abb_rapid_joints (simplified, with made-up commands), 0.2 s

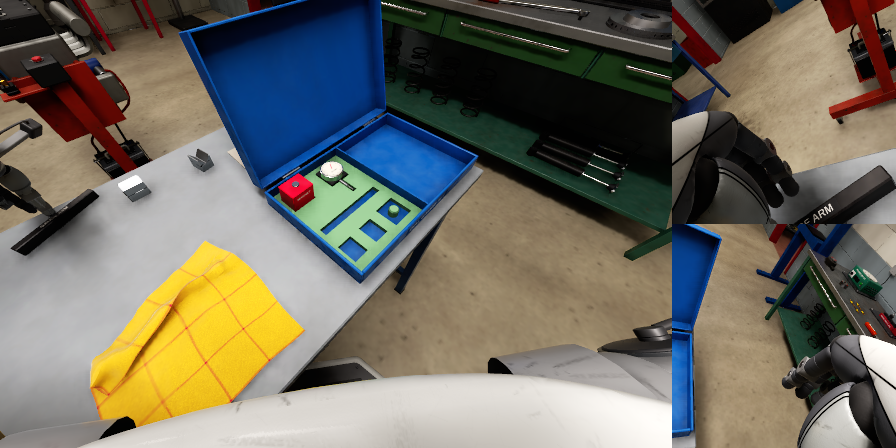R joints 11 114 22 86 -70 86 -172, 467 -486 1218, 0 0 -100, 100 0 0, 104, tips 9 -10 133, 25 112 135, 7 113 135, -11 113 131. L joints 109 96 -122 105 -113 69 -84, 533 541 875, 0 0 -100, -48 -88 0, 28, tips 15 -29 134, 25 -73 135, 7 -73 135, -11 -44 71. Torso joints 581. Base. Head -8 54. Camera 126 -10 1270, 58 -8 -81, -14 -99 0
T_ROB_R: MoveAbsJ [11.4,113.7,22.3,86.0,-70.1,86.2,-172.0], v10, fine, tool0;
T_ROB_R: g_MoveTo 103.7;
T_ROB_R: Set_thumb [8.8,-10.0,133.1];
T_ROB_R: Set_index [24.9,112.3,134.9];
T_ROB_R: Set_middle [6.5,112.7,135.3];
T_ROB_R: Set_ring [-11.4,113.1,131.3];
T_ROB_L: MoveAbsJ [109.3,95.9,-121.5,105.3,-112.8,69.4,-83.7], v10, fine, tool0;
T_ROB_L: g_MoveTo 27.5;
T_ROB_L: Set_thumb [15.0,-29.0,134.1];
T_ROB_L: Set_index [25.3,-72.7,135.2];
T_ROB_L: Set_middle [6.9,-72.7,135.3];
T_ROB_L: Set_ring [-10.8,-43.8,70.9];
Set_torso [580.9];
Set_base [0.0,0.0,0.0];
Set_head [-7.8,53.9];

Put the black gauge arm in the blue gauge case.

T_ROB_R: MoveAbsJ [11.4,113.6,22.3,86.0,-70.2,86.2,-172.0], v10, fine, tool0;
T_ROB_R: Set_thumb [8.8,-9.9,133.1];
T_ROB_L: MoveAbsJ [106.7,94.7,-121.7,105.1,-114.3,67.3,-81.3], v150, fine, tool0;
T_ROB_L: g_MoveTo 27.2;
T_ROB_L: Set_thumb [14.8,-28.4,134.2];
T_ROB_L: Set_index [25.8,-72.4,135.7];
T_ROB_L: Set_ring [-10.9,-44.2,70.4];
Set_base [-0.1,-0.2,0.0];
Set_head [-7.9,53.8];
